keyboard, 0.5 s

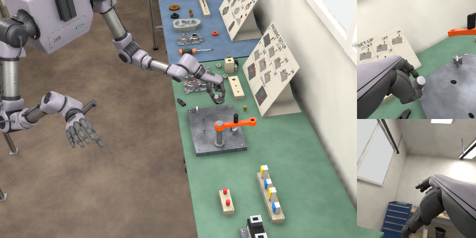R -341 948 985, 60 44 -67, -7 -80 -59, 96, tips 15 -12 123, 26 105 124, 5 106 125, -16 106 122, -40 102 103. L 105 1241 1544, 20 94 -27, -98 22 4, 10, tips 12 -29 124, 22 -62 126, 5 -45 63, -12 -43 55, -28 -40 51. Base. Camera 1333, -5 66 75, 100 7 0

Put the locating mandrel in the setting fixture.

L> a1 r2 s75 k28 q14 j13 x10 thumb 1 0 0
